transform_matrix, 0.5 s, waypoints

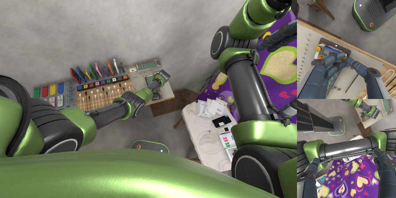R 272 -207 1622, 0 0 -100, 100 0 0, 126, tips 0 -75 146, 12 74 147, -12 74 147. L 519 42 901, -1 1 -100, -72 69 1, 0, tips 0 7 144, 12 -12 147, -12 -5 145. Base. Head 10 66. Camera 96 9 1814, 40 7 -91, 17 -99 0
right matrix: 0.000 1.000 -0.003 0.272 1.000 0.000 0.000 -0.207 0.000 -0.003 -1.000 1.622; gripper: 0.126; thumb: 0.000 -0.075 0.146; index: 0.012 0.074 0.147; middle: -0.012 0.074 0.147
left matrix: -0.694 -0.720 -0.012 0.519 -0.720 0.694 0.006 0.042 0.004 0.012 -1.000 0.901; gripper: 0.000; thumb: 0.000 0.007 0.144; index: 0.012 -0.012 0.147; middle: -0.012 -0.005 0.145
base: 0.000 0.000 0.000
head: 0.170 1.149

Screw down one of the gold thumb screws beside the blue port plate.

right matrix: 0.000 1.000 -0.002 0.271 1.000 0.000 0.000 -0.207 0.000 -0.002 -1.000 1.622
left matrix: -0.982 0.189 -0.001 0.523 0.189 0.982 0.020 0.044 0.004 0.019 -1.000 0.902; thumb: 0.000 0.001 0.142; index: 0.012 -0.004 0.144; middle: -0.012 -0.002 0.143
base: 0.001 0.000 0.000
head: 0.168 1.147
